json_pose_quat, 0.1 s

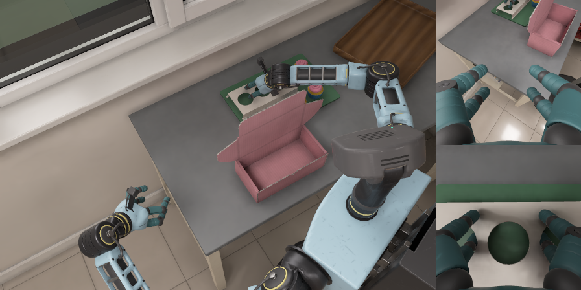R 603 -363 815, 51 -19 -84, -35 -94 0, 79, tips 19 -46 131, 19 49 130, -19 50 131, -19 -49 131. L 493 256 1021, 16 -76 -63, -98 -21 0, 55, tips 19 36 131, 19 -36 131, -19 -36 131, -19 36 131. Base. Camera 27 431 2031, 38 -35 -86, -76 -65 -6
{"right": {"position": [0.603, -0.363, 0.815], "rotation": [0.051, 0.943, -0.169, 0.281], "gripper": 0.079, "thumb": [0.019, -0.046, 0.131], "index": [0.019, 0.049, 0.130], "middle": [-0.019, 0.050, 0.131], "ring": [-0.019, -0.049, 0.131]}, "left": {"position": [0.493, 0.256, 1.021], "rotation": [0.272, 0.701, -0.567, 0.336], "gripper": 0.055, "thumb": [0.019, 0.036, 0.131], "index": [0.019, -0.036, 0.131], "middle": [-0.019, -0.036, 0.131], "ring": [-0.019, 0.036, 0.131]}, "base": [0.000, 0.000, 0.000]}

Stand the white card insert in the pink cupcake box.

{"right": {"position": [0.603, -0.364, 0.816], "thumb": [0.019, -0.047, 0.131], "index": [0.019, 0.048, 0.131], "middle": [-0.019, 0.045, 0.131], "ring": [-0.019, -0.045, 0.131]}, "left": {"thumb": [0.019, 0.035, 0.131]}}
